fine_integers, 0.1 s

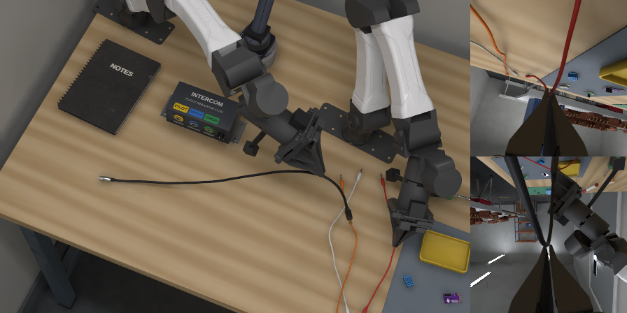R 311 293 230, -5 93 -37, -98 -12 -18, 4. L 281 483 59, 71 23 -67, -37 93 -6, 3. Camera 971 420 1492, -42 -19 -89, -50 86 5
31138,29347,23022,-16313,12734,9221,405,28106,48308,5908,-4637,22603,1200,257

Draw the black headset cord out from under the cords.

31140,29346,23024,-16318,12740,9221,221,28125,48310,5926,-4619,22603,1230,85
